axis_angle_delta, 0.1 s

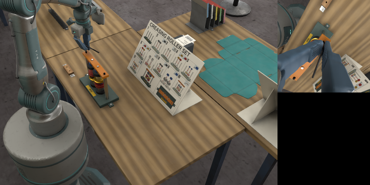R 381 156 218, -1 3 -100, 99 16 -1, 4. Base. Camera -264 -873 1111, 49 50 -71, 71 -70 0

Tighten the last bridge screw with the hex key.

position: 0.2 0.1 0.0; rotation: 0.01 0.02 1.00 27.6; gripper: 0.0
base: 0.0 0.0 0.0
